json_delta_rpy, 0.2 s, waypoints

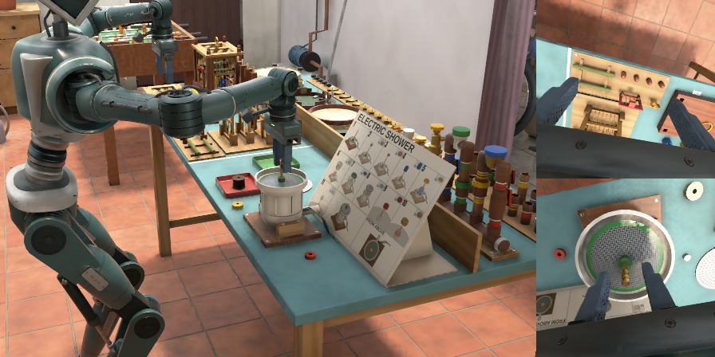R 477 -377 179, 1 1 -100, -2 100 1, 40. L 360 294 253, 0 0 -100, 0 100 0, 110. Base. Camera -124 -1718 791, 35 84 -41, 92 -39 0

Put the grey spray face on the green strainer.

{"right": {"position": {"x": 22.9, "y": 29.1, "z": 30.6}, "rotation": {"roll": -0.4, "pitch": -0.1, "yaw": 0.7}}, "left": {"position": {"x": 0.0, "y": -0.3, "z": 0.0}}, "base": {"forward": 0.1, "left": 0.3, "turn_left": 0.0}}
